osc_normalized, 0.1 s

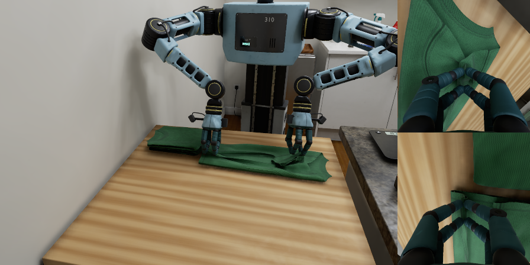R 441 -81 890, 36 5 -93, -92 -11 -36, 0, tips 19 -8 130, 19 8 129, -19 8 129, -19 -8 130. L 365 211 910, 36 5 -93, 79 51 33, 0, tips 18 10 130, 19 -6 129, -19 -5 128, -19 6 129. Base. Camera 1353 268 1425, -83 -36 -43, -39 92 -2

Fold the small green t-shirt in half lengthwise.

[-0.003, -0.002, -0.008, 0.001, -0.006, -0.002, 1.00, 0.000, 0.000, 0.000, 0.000, 0.000, 0.000, 0.000, 0.000, 0.000, 0.000, 0.000, 0.000, -0.017, -0.002, -0.023, 0.003, -0.016, 0.026, 1.00, 0.000, 0.000, 0.000, 0.000, 0.000, 0.000, 0.000, 0.000, 0.000, 0.000, 0.000, 0.000, 0.000, 0.000, 0.000]
